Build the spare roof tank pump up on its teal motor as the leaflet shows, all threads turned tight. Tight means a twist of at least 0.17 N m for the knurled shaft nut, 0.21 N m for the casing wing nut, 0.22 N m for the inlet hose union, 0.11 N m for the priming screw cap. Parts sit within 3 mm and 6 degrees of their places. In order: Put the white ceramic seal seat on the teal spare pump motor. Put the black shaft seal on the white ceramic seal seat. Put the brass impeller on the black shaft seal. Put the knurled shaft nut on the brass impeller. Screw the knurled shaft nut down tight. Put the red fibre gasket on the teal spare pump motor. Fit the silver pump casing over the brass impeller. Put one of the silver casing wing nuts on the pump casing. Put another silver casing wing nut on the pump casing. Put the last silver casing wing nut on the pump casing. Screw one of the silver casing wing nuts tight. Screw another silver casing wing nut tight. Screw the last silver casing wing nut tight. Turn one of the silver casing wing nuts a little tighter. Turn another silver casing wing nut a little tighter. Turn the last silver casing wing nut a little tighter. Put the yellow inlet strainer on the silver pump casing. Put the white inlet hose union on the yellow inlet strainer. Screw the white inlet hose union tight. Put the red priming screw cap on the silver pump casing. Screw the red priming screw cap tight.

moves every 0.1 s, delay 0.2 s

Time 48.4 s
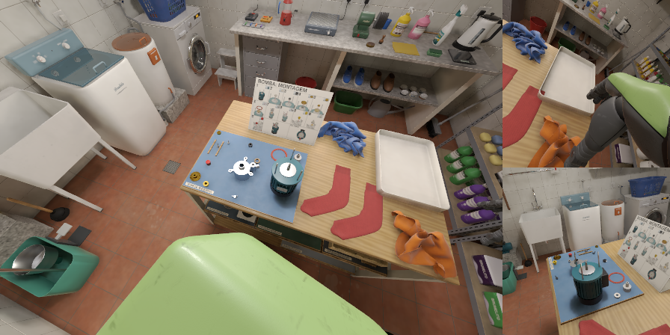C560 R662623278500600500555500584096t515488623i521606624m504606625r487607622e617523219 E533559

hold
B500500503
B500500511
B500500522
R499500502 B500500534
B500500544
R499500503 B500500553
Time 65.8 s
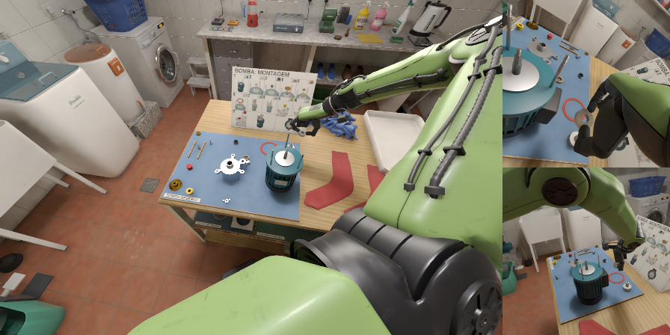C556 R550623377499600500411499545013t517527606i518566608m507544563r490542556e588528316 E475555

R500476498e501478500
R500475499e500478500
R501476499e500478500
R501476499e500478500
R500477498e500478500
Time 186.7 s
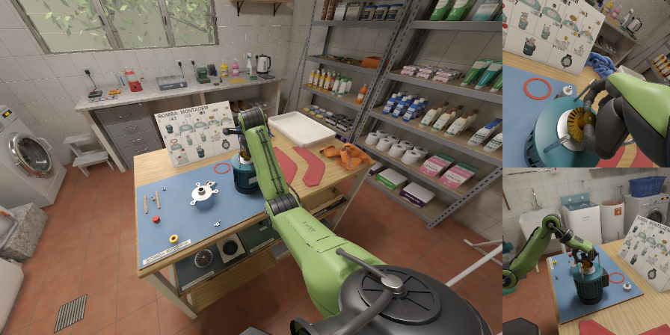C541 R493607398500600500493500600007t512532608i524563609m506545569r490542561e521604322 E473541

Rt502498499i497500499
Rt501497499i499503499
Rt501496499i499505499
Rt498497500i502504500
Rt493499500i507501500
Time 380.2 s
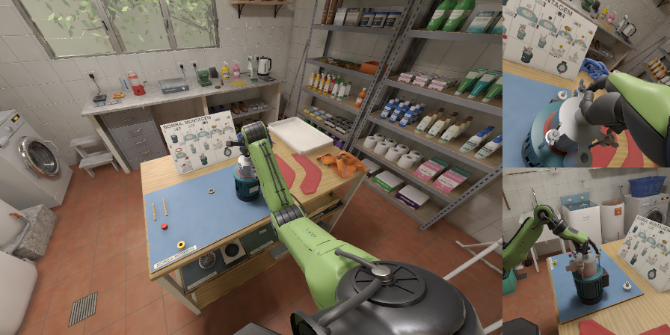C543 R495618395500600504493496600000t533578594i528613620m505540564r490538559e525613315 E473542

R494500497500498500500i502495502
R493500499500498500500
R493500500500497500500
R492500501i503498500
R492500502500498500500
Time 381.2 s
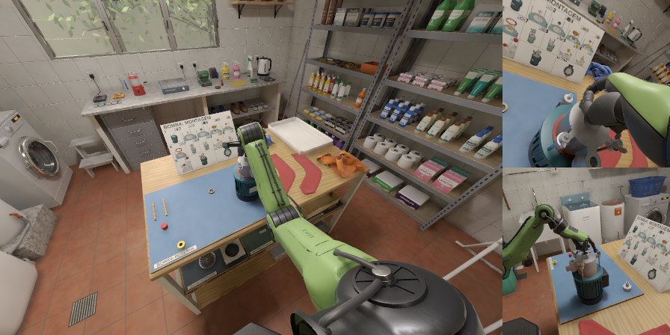C543 R490619395499600504488496599000t533578594i529605623m505540564r490538559e522612315 E473542

R498500506i501506498
R499500507i501507498
R500500507500500500500i501507498
R502500507500501500500i500508497
R504500505
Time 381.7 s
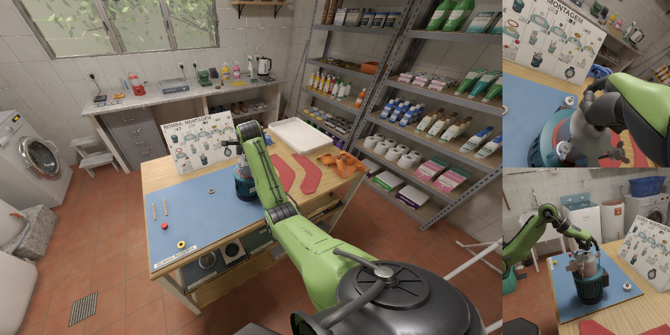C543 R489619397499600503486497599000t533578594i530606623m505540564r490538559e521610317 E473542

R505500504500501500500i498505498
R505500504500502500500
R505500503i497502499
R506500502500502500500i497501499
R507500500500502500500
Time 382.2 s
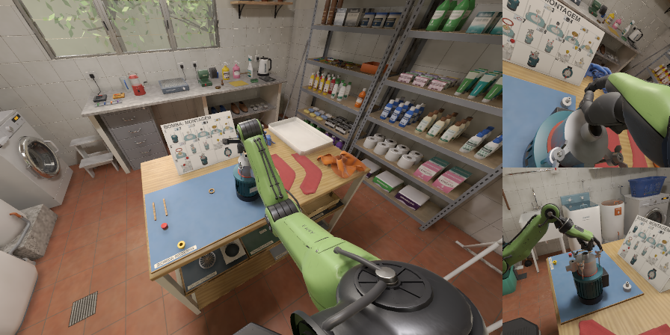C543 R490619400500600503488497599000t533578594i531612621m505540564r490538559e522609318 E473542

R507500499500502500500i497501500
R507500498500502500500
R507500497500502500500
R507500496500502500500i497498501
R507500496500502500500i497497501
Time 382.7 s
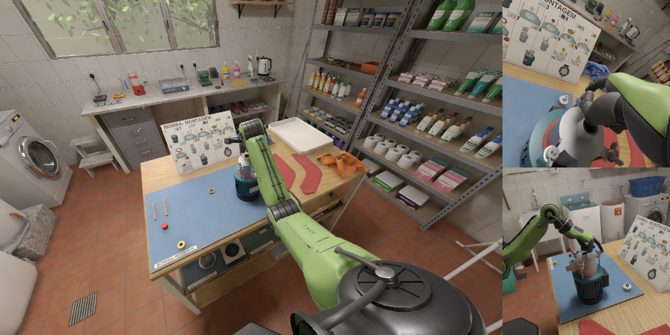C543 R493619400500600503491497600000t533578594i530613620m505540564r490538559e523609318 E473542

R505500496i497496502
Ri498495502
Ri498494502
R500501499
Ri499494502
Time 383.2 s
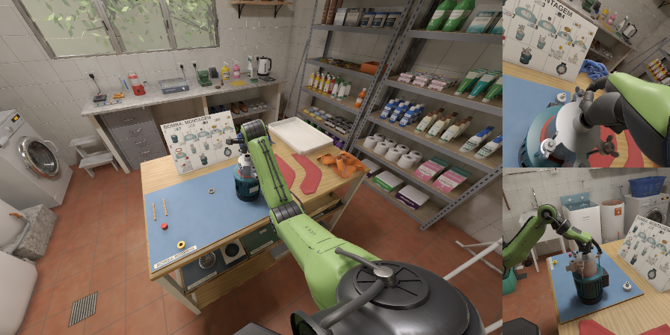C543 R495618398500600504493496600000t533578594i528614620m505540564r490538559e525610317 E473542

hold
hold
R501501497i500495502
R502501494500501500500
R502501493i500495502
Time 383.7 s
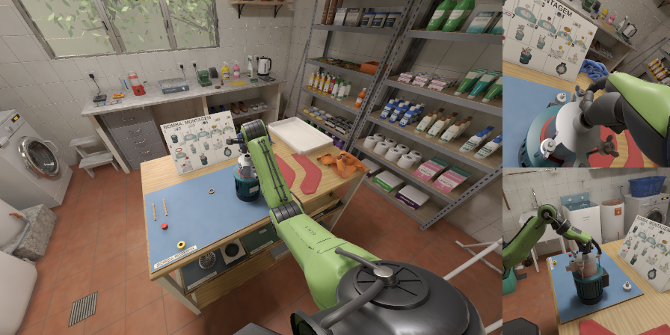C543 R495619398500600504493496600000t533578594i528611621m505540564r490538559e525610317 E473542

R501501492i499494503
R499500493
R498500493500499500500i500495502
R496500494
R495500495500498500500i502497501
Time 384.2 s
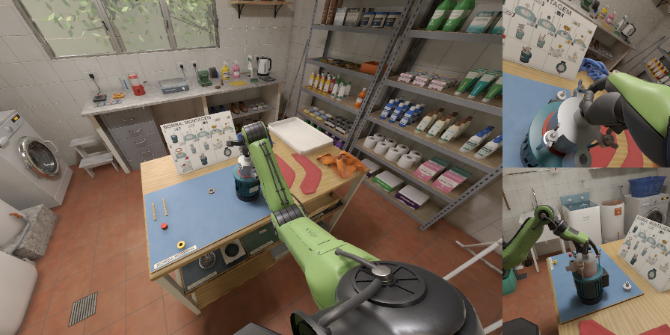C543 R495619396499600504494496600000t533578594i527608622m505540564r490538559e526612315 E473542

R495500496i502497501
R494500497499498500500
R493500499499498500500i502498500
R493499500500498500500i502500499
R493500501500497500500i503501499
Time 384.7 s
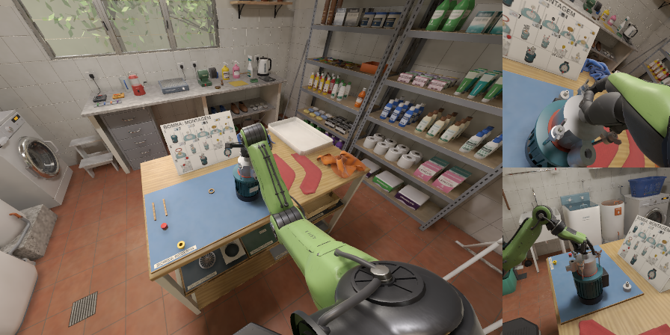C543 R494619393499600503492497600000t533578594i527604624m505540564r490538559e525613314 E473542

R493500501i503503499
R493500502500498500500i503504499
R493500503500498500500i503505498
R494499504i503506498
R495499505501498500500i503507497
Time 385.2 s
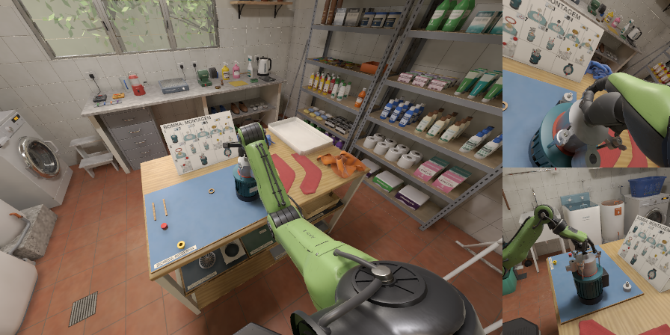C543 R491619394499600503488497599000t533578594i528604623m505540564r490538559e523613315 E473542

R496500506i502507497
R498500507i502508497
R499500507500500500500i501507497
R500500507i500506498
R502500506500501500500i499505498
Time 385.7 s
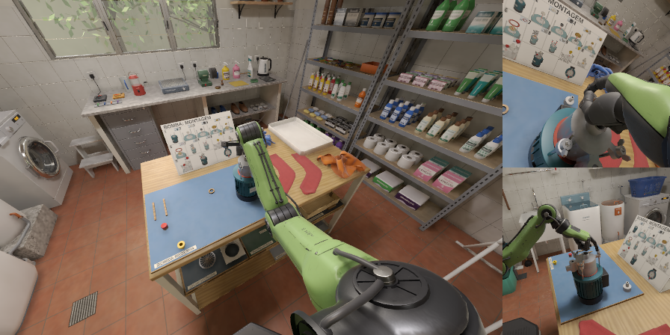C543 R489619396499600504486496599000t533578594i530608622m505540564r490538559e521611316 E473542

R503500505i498503499
R504500505500501500500
R505500504500502500500i497501500
R506500503
R506500502500502500500i497500501
